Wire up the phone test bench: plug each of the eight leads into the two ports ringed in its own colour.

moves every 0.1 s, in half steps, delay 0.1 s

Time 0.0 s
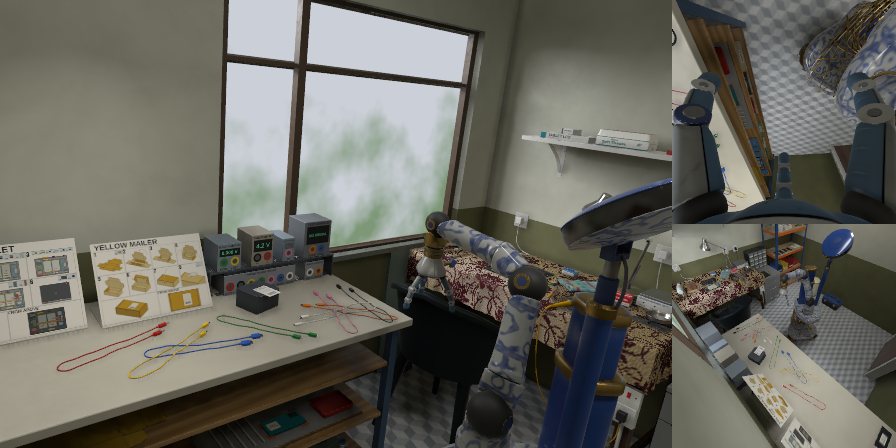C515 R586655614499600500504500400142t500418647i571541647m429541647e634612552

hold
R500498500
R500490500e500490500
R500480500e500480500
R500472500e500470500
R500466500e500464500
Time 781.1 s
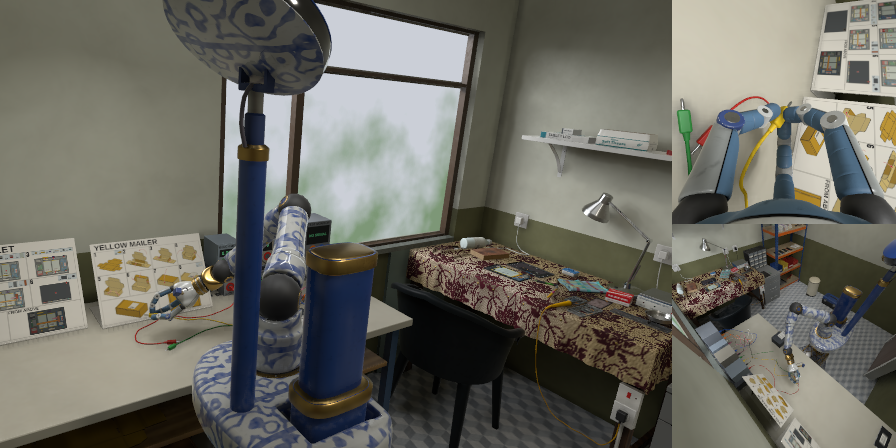C515 R376682612419556483455459579007t500487646i507504642m489507646e479589605

R548482537500534497500
R548484537500534497500
R545484534500534497500
R547484532500534497500
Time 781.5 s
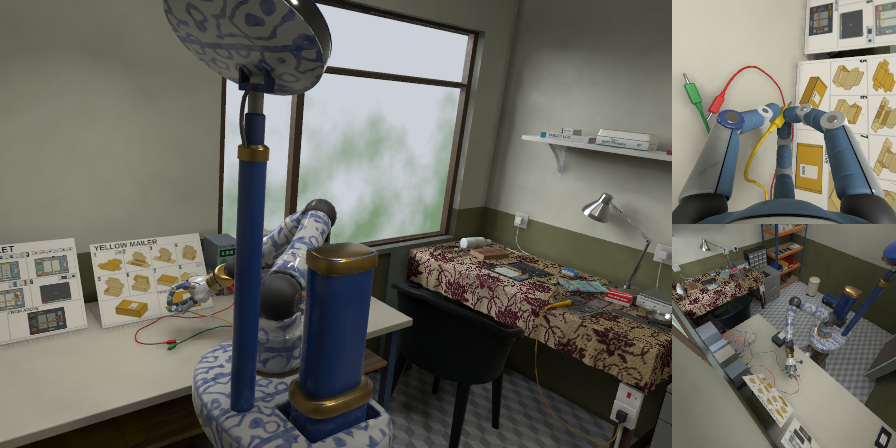C515 R387678621419558504476459588007t500487646i507504642m489507646e497591603

R550482535500534497500
R548482537500534497500
R548484540499534496500
R550484544497534497500t500509495i499501500m509488493
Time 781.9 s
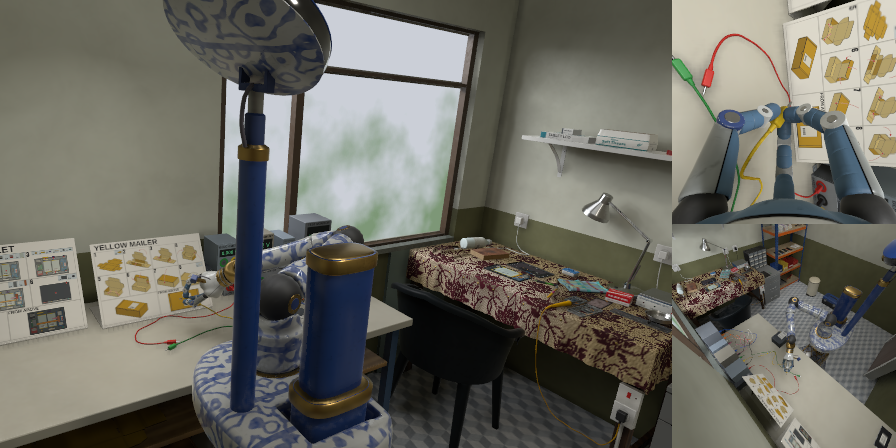C515 R398675629424560524498460592007t500487646i507504642m489507646e519609600

R551484556499534499500e533524482
R554484573500532497500e524512484
R555486586499528496500e516490487
R554486593499526499500
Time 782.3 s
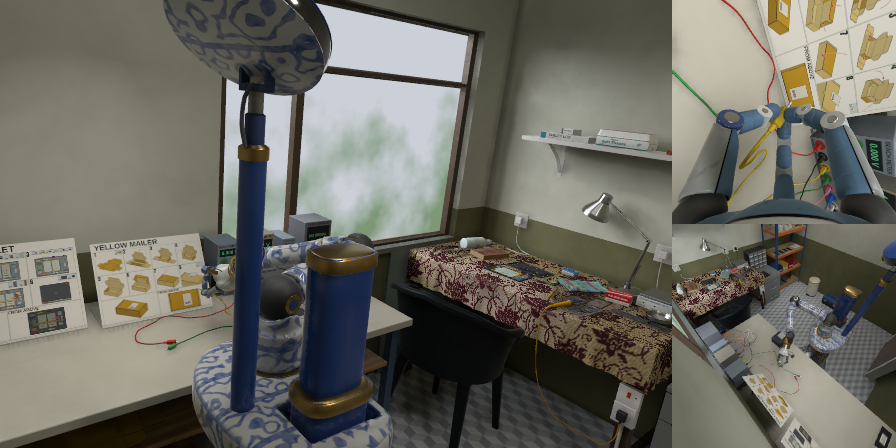C515 R410671643433562541519461590007t500487646i506504642m489506646e526612596

R552488595499526499500
R552488598500524497500e490478501
R551486596500524497500t500511495i498499499m511487492e492486503
R551488593499524499500t500510495i499500499m510487492e490488504
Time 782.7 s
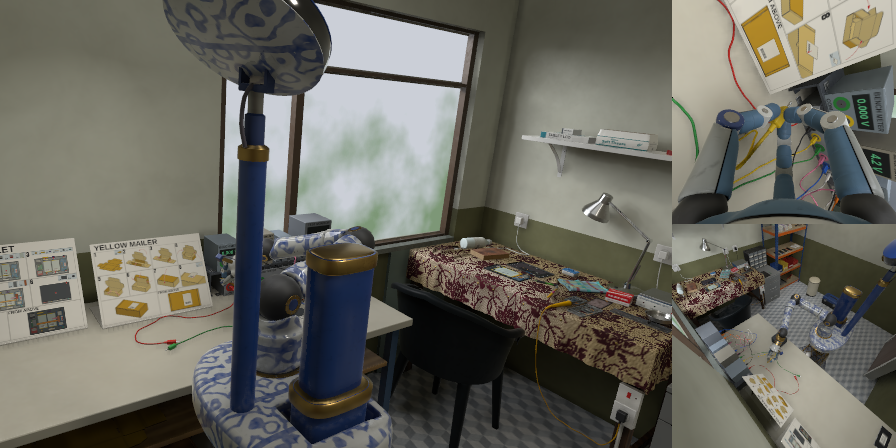C515 R420669661441563550533462586007t500487646i506505642m489506646e526607595

R541490583499520499500t500511494i497499498m511486491e482490510
R524494572500514497500t500513494i495497498m513485490e477496514
R510498561501508499500t500513493i495497497m514485489e473502518
R500502554500504500500e473506518
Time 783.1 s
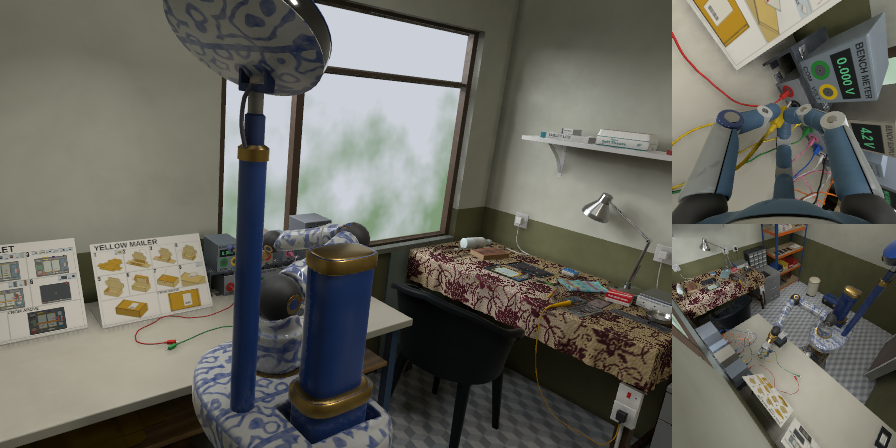C515 R429667681449564558545462581006t500487646i505504642m489506646e523605597

R494504551t500512494i499499499m511486491e472512520
R490504550501502499500t499513493i498498499m513485490e470518521
R489504551t500510495i502501502m509488493
R489504548t499511494i501500500m511487491
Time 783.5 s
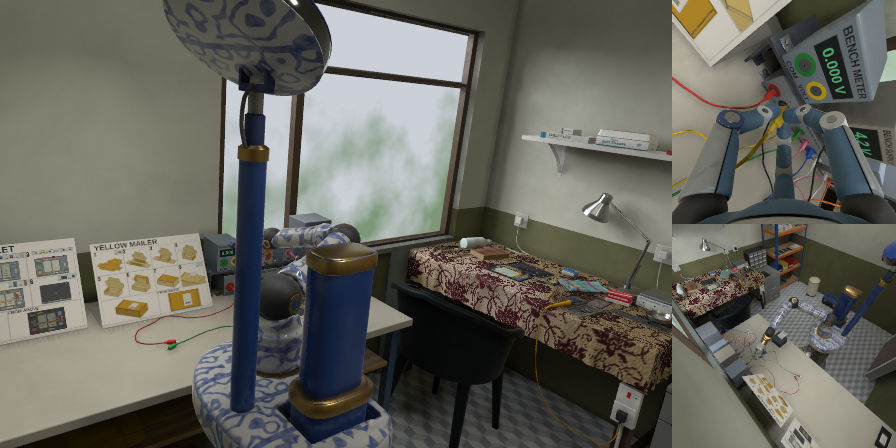C515 R428668692450564558546462581006t500487646i505504641m489506646e516608601

R492504542t499512493i498499499m512486490
R493502533t499511494i499499499m511487491
R496500518t499510495i501501501m509488493
hold
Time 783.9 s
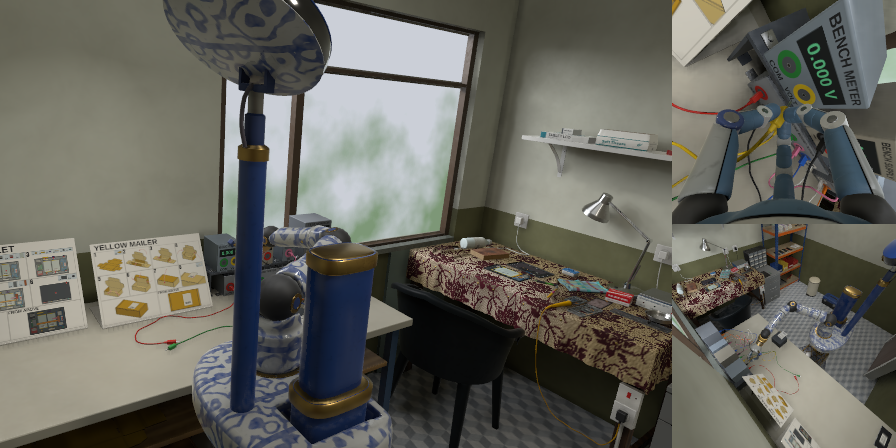C515 R426668701450564558546462581006t500487646i506504642m489506646e510612605

hold
Ri501500500
R500500500
Rt499508496i502501501m507491494
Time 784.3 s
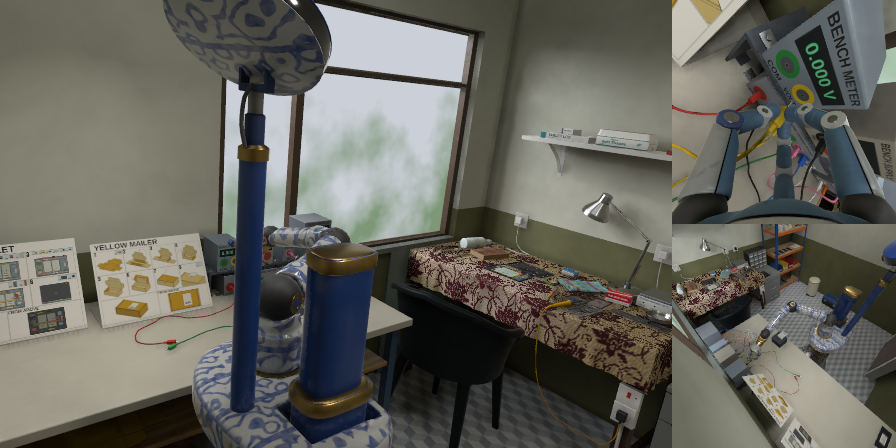C515 R426668701451564559546462580007t500486646i507505643m489506646e510612605

Rt500506497i501500500m507493495
R499500501
R497500508501504501500
R494498514504508504500
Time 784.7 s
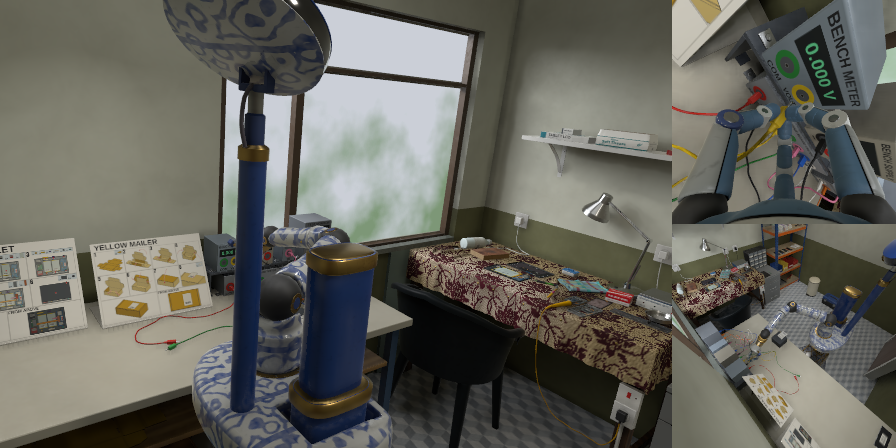C515 R426668701451564559546462580008t500486646i508505643m490507646e509613605

R493498516504508504500
R494500511503506503500
hold
R499498501
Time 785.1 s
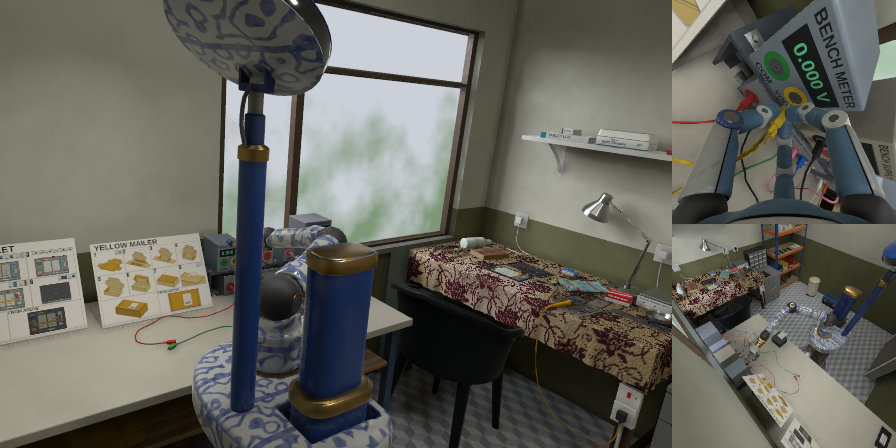C515 R424668704452561563551462577008t500486646i509505643m490507646e507612606

hold
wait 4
R501500501
hold
hold
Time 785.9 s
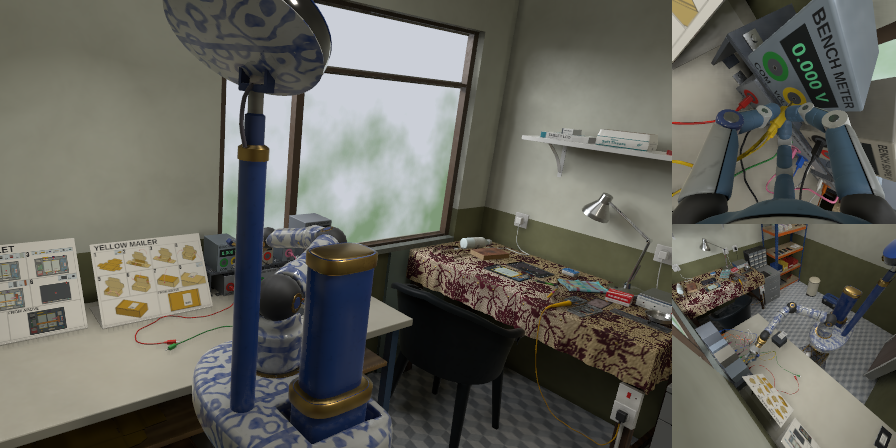C515 R424668704452561563551461577008t500486646i509505643m490507646e507612606

hold
R499500504499502499500
R497500508497504497500
R494500508496502499500
R493500507
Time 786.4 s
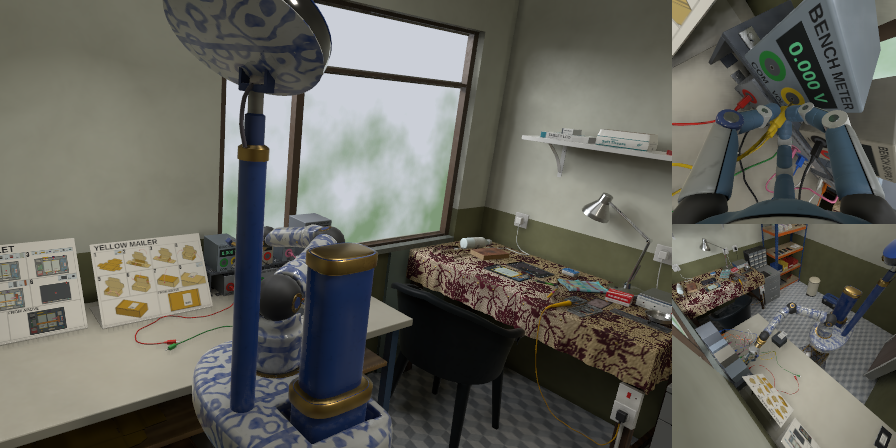C515 R424668706454563563552462576008t500486646i509505643m490507646e505612607

R494500508500500500500
R496500507i502501501m505491496
R496500507t500507497i499500500m507490495
Rt500509496i496498498m509490494
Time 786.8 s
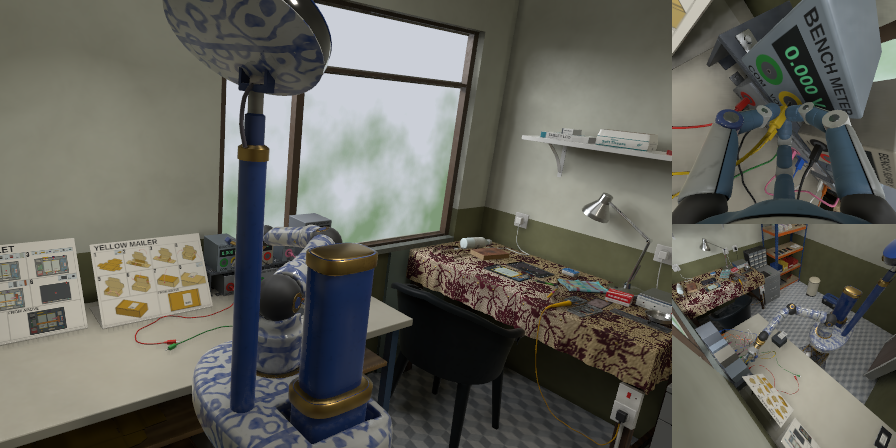C515 R423668707454563562552462577009t500486646i509505643m489507646e504613607

R496500504t500511495i494497497m510489493
Ri494496497m511488492
Rt499513494i493496496m513487491
Ri493495496m513486490
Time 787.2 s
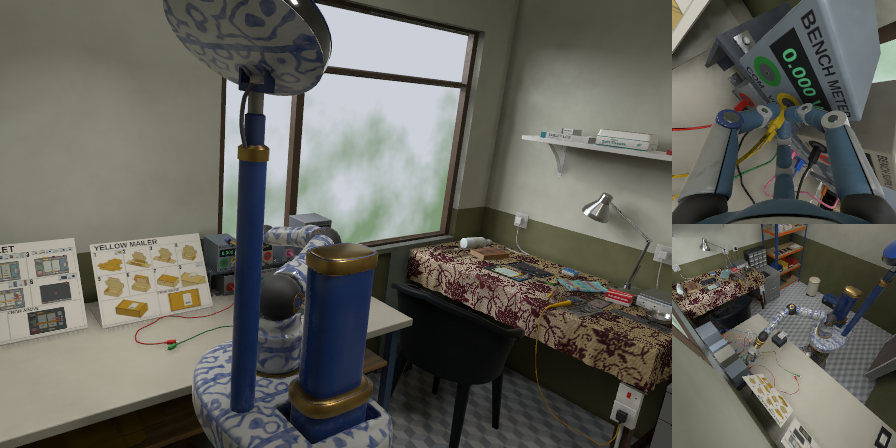C515 R423668707454563562552462577007t500486646i508505642m490506646e503613608

Rt499516492i490493493m516485487
R497502503500502500500t499521488i484490488m523481481
R496502504500504500500t499522487m523481480
R494502506500504500500t499522487
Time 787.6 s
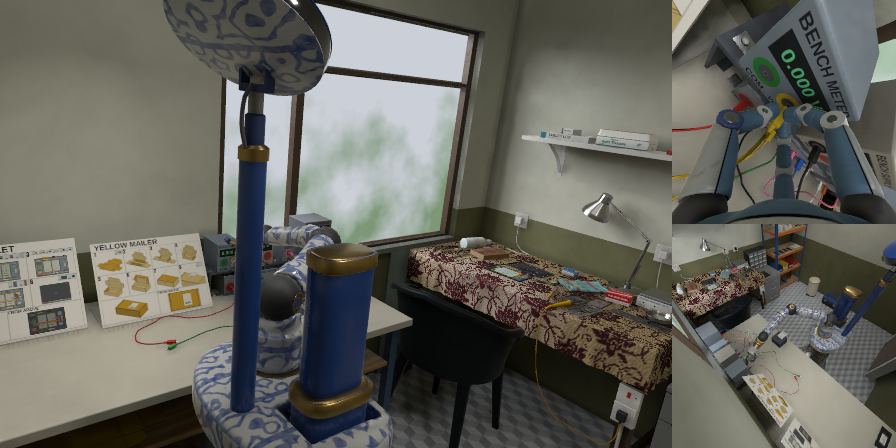C515 R422668707454563563553462576005t500486646i506503641m490506645e503613608

R493504507499504499500t499522486i486492490
R494504508499504499500t499522486i487493491m524481479
Rt499522486i488493492
R496506507
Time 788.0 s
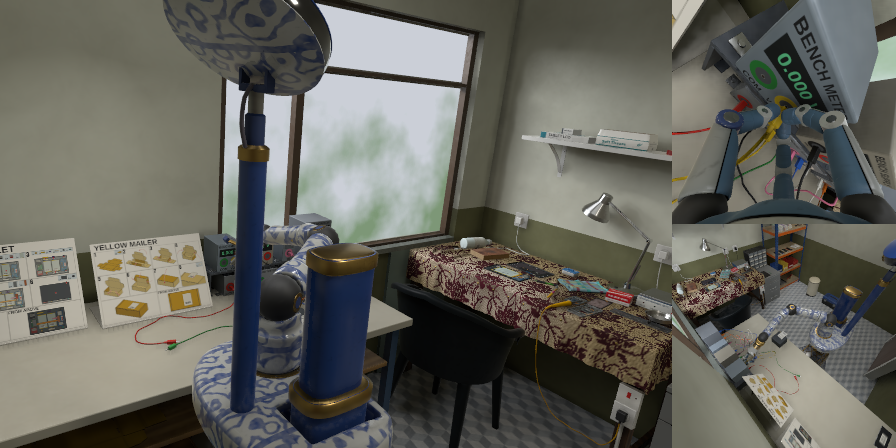C515 R422668708456563564554462575005t500486646i505503640m489505645e501612608

hold
Rt499522487i489494493
hold
Rt499523487i489494494
hold
Rt499525484i486492491m527479474
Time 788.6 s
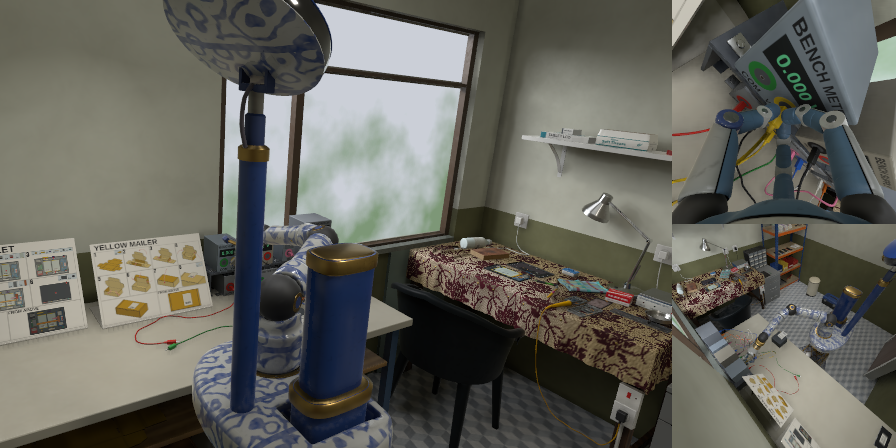C515 R421668708456563564555462575005t500486646i505503640m490505645e501612608

Rt499526483m528479473
R497504506t499527483m528478473
R496504507t499527483
Rt499527482
R494504508
